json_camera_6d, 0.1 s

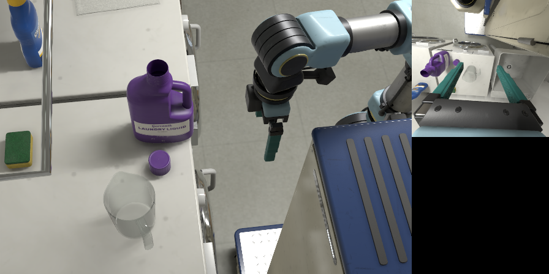R 105 -7 1042, -1 50 87, 12 86 -49, 80. Camera 1402, 1 -50 -87
{"arm": {"position": [0.105, -0.007, 1.042], "rotation": [0.993, -0.098, 0.069, 0.120, 0.861, -0.494], "gripper": 0.080}}

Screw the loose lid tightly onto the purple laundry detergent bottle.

{"arm": {"position": [0.104, -0.007, 1.043], "rotation": [0.993, -0.098, 0.069, 0.120, 0.861, -0.494], "gripper": 0.080}}
